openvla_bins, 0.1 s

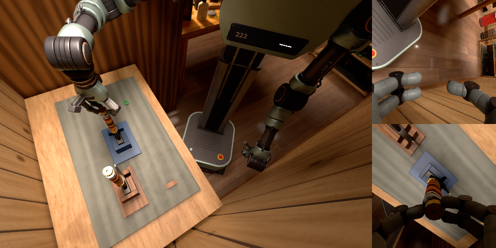R -275 -41 588, -9 48 87, -96 -28 5, 20, tips 0 -21 129, 12 17 131, -12 17 131. L 391 128 1027, 29 -21 93, 72 -59 -36, 33, tips 0 26 130, 12 -24 130, -12 -25 130. Base. Camera 1547, 9 -48 -87

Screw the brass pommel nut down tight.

128 128 128 127 143 153 25 128 134 125 128 127 126 128 127 126 128 128 128 128 128 128 66 128 128 128 128 128 128 128 128 128 128 128 128
